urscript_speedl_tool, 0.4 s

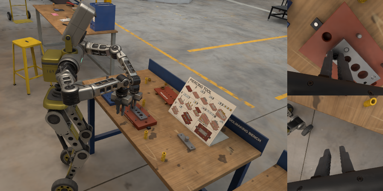R -49 840 1183, 0 100 0, 91 0 -42, 21. L 24 971 1455, 1 100 1, 92 0 -40, 12. Base. Camera 1032, 5 51 86, 99 -10 0

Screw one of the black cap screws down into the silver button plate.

speedl(in_tool([0.000, 0.000, 0.000, 0.00, 0.00, 0.00]), a=5) # right
rq_move(207) # right
speedl(in_tool([0.000, 0.000, 0.000, -0.03, -0.01, 2.06]), a=5) # left
rq_move(255) # left
set_base([0.000, 0.000, 0.000])
